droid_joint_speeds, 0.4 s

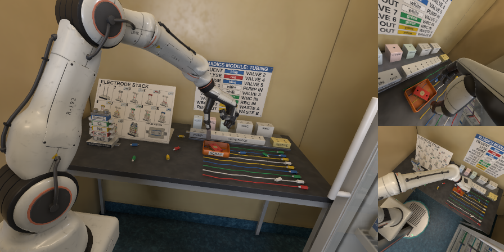R joints 29 19 92 -48 46 46, 623 -396 158, 3 -6 -100, 42 -90 6, 72, tips 22 20 177, 34 113 178, 9 113 178, -14 57 94, -30 55 85. Torso joints 463. Base. Camera -233 -302 500, 92 4 -39, 8 -99 9

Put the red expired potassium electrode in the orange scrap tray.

[0.07, -0.26, 0.08, 0.12, 0.13, -0.28, 0.47, 0.000, 0.000, 0.000, 0.000, 0.000, 0.000, 0.000, 0.000, 0.000, 0.000, 0.000, 0.000, 0.000, 0.000, 0.000, 0.000, 0.000, 0.000, 0.000]
